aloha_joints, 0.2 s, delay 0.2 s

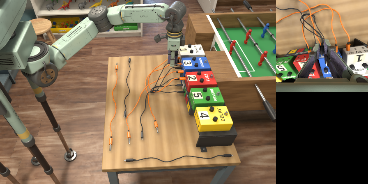R joints -48 104 78 77 -101 -102 -20, 809 70 160, 5 -2 -100, 22 98 -1, 11. Torso joints 612. Base. Camera 583 -745 843, 5 68 -73, 100 -8 0
[-0.830, 1.818, 1.353, 1.346, -1.760, -1.777, -0.350, 0.09, 0.612, 0.000, 0.000, 0.000]

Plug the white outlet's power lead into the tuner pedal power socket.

[-0.907, 1.802, 1.390, 1.189, -1.708, -1.770, -0.279, 0.00, 0.613, 0.000, 0.000, 0.000]
